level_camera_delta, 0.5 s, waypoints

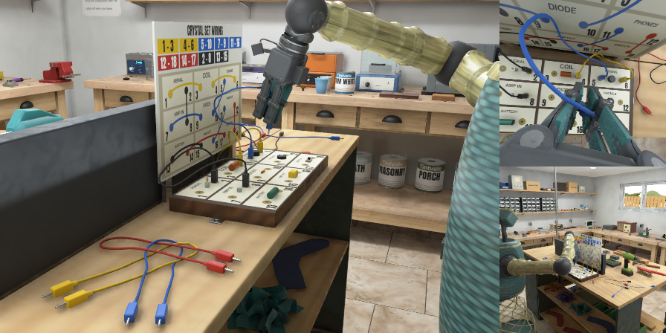R 42 180 1072, -31 93 20, 53 -1 85, 11. Base. Camera 1219, 0 27 96, 100 -2 0

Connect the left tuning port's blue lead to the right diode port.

R499564493499478500491 B501500500
